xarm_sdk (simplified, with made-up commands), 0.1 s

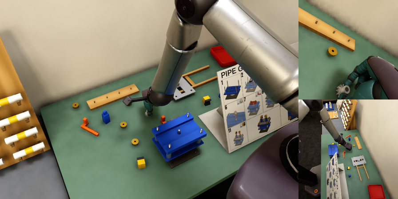R 587 15 23, 0 -1 -100, 90 -44 0, 5, tips 15 32 124, 16 62 125, 7 43 73, -10 40 65, -22 39 59. Camera 64 433 807, 53 -43 -73, -63 -78 0
arm.set_servo_cartesian([586.6, 14.6, 23.5, -180.0, 0.4, 64.2])
arm.set_gripper_position(48)
arm.move_thumb(15.4, 32.4, 123.6)
arm.move_index(15.7, 62.2, 124.9)
arm.move_middle(6.5, 43.3, 73.0)
arm.move_ring(-9.7, 40.1, 65.2)
arm.move_little(-21.6, 38.9, 58.7)

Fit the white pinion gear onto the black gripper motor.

arm.set_servo_cartesian([586.6, 14.6, 23.6, -180.0, 0.4, 64.2])
arm.set_gripper_position(24)
arm.move_thumb(15.4, 34.4, 124.6)
arm.move_index(15.7, 59.2, 125.9)
arm.move_middle(6.5, 43.4, 74.3)
arm.move_ring(-9.7, 40.2, 66.7)
arm.move_little(-21.4, 39.0, 60.2)
